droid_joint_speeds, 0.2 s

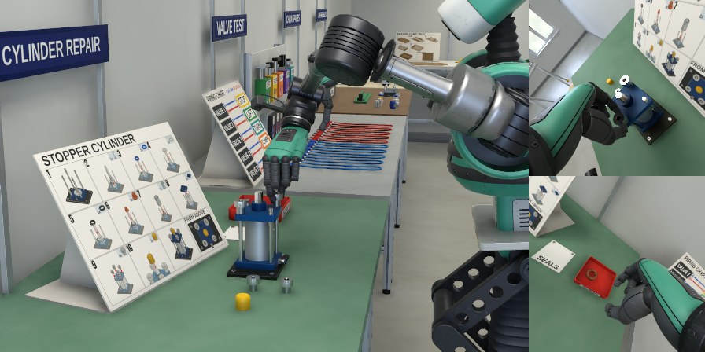R joints 47 74 -18 128 69 -89 42, 444 -291 230, 0 0 -100, 100 -1 0, 22, tips 15 22 124, 15 73 126, 7 44 74, -10 40 66, -21 39 59. L joints 122 14 -116 97 96 -102 151, 461 70 146, 1 0 -100, -24 -97 0, 11, tips 16 -28 124, 15 -63 125, 7 -44 74, -10 -40 65, -21 -40 59. Torso joints 268. Base. Camera 178 1563 525, 20 -96 -22, -98 -20 0

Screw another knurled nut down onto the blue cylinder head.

[0.02, -0.02, -0.01, -0.01, -0.01, -0.01, -0.01, 0.77, 0.000, 0.000, 0.000, 0.000, 0.000, 0.000, 0.000, 0.000, 0.000, 0.000, 0.000, 0.000, 0.000, 0.000, 0.000, 0.29, 0.58, -0.11, 0.98, -0.99, 0.88, -1.53, 1.00, 0.002, -0.047, -0.015, 0.004, 0.039, -0.015, 0.000, 0.000, -0.008, 0.000, 0.000, -0.005, 0.000, 0.000, -0.005, -0.002, 0.000, 0.000, 0.00]
